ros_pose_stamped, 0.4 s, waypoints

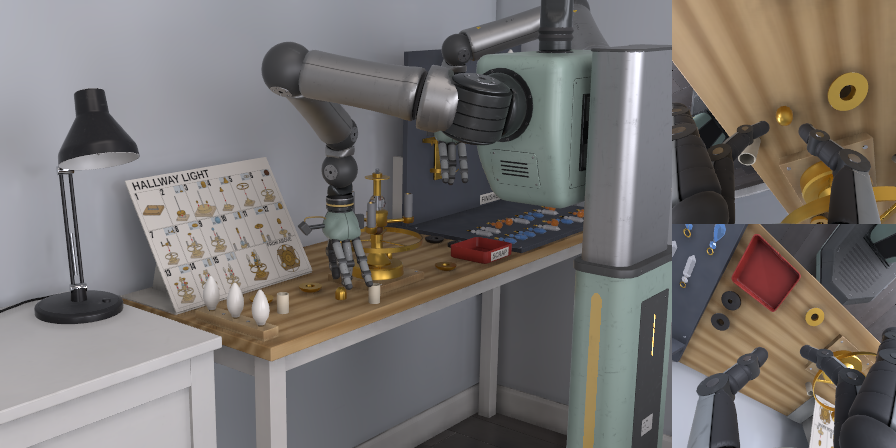R 482 -276 214, 0 -1 -100, -68 73 0, 37, tips 0 -28 145, 23 103 129, 0 27 146, -23 102 129. L 469 142 54, 1 -2 -100, 90 -44 1, 34, tips 0 27 145, 23 -102 130, 0 -25 147, -23 -102 130. Base. Camera -858 1639 630, 65 -73 -23, -75 -67 0
right_pose: {position: {x: 0.4823, y: -0.2758, z: 0.2144}, orientation: {x: 0.367, y: -0.930, z: 0.003, w: 0.000}}
right_gripper: {position: 0.0370}
right_thumb: {thumb_x: 0.0000, thumb_y: -0.0281, thumb_z: 0.1452}
right_index: {index_x: 0.0230, index_y: 0.1026, index_z: 0.1290}
right_middle: {middle_x: 0.0000, middle_y: 0.0266, middle_z: 0.1463}
right_ring: {ring_x: -0.0230, ring_y: 0.1022, ring_z: 0.1290}
left_pose: {position: {x: 0.4689, y: 0.1417, z: 0.0540}, orientation: {x: 0.850, y: 0.527, z: -0.002, w: 0.009}}
left_gripper: {position: 0.0337}
left_thumb: {thumb_x: 0.0000, thumb_y: 0.0265, thumb_z: 0.1447}
left_index: {index_x: 0.0230, index_y: -0.1016, index_z: 0.1302}
left_middle: {middle_x: 0.0000, middle_y: -0.0248, middle_z: 0.1468}
left_ring: {ring_x: -0.0230, ring_y: -0.1017, ring_z: 0.1300}
base: {forward: 0.0000, left: 0.0000, turn_left: 0.000}

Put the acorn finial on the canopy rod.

right_pose: {position: {x: 0.4823, y: -0.2760, z: 0.2147}, orientation: {x: 0.367, y: -0.930, z: 0.002, w: 0.000}}
right_gripper: {position: 0.0368}
right_thumb: {thumb_x: 0.0000, thumb_y: -0.0280, thumb_z: 0.1451}
right_index: {index_x: 0.0230, index_y: 0.1024, index_z: 0.1294}
right_middle: {middle_x: 0.0000, middle_y: 0.0260, middle_z: 0.1462}
right_ring: {ring_x: -0.0230, ring_y: 0.1023, ring_z: 0.1289}
left_pose: {position: {x: 0.4688, y: 0.1416, z: 0.0209}, orientation: {x: 0.849, y: 0.528, z: 0.003, w: 0.000}}
left_gripper: {position: 0.0338}
left_thumb: {thumb_x: 0.0000, thumb_y: 0.0262, thumb_z: 0.1447}
left_index: {index_x: 0.0230, index_y: -0.1029, index_z: 0.1293}
left_middle: {middle_x: 0.0000, middle_y: -0.0247, middle_z: 0.1474}
left_ring: {ring_x: -0.0230, ring_y: -0.1032, ring_z: 0.1294}
base: {forward: 0.0000, left: 0.0001, turn_left: 0.000}
